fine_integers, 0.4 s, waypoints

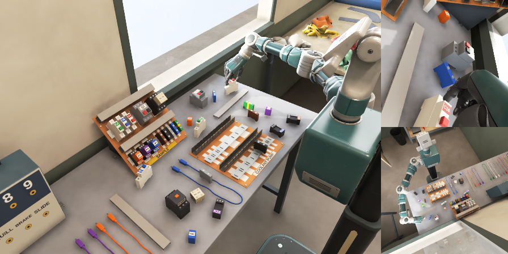R 659 -387 65, 17 -4 -98, 26 96 0, 35, tips 15 13 124, 15 81 125, 6 44 75, -10 40 66, -22 39 59. Base. Camera -50 722 883, 51 -56 -65, -75 -66 -3
65905,-38745,6532,3961,29423,-331,3457,1481,1274,12398,1477,8100,12498,577,4363,7471,-993,4000,6576,-2160,3860,5913,0,0,0

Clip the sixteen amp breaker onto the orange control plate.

65863,-38759,6432,3967,29429,-326,2601,1481,1874,12398,1477,7600,12498,575,4355,7471,-967,4014,6618,-2138,3856,5915,-18,-1,1
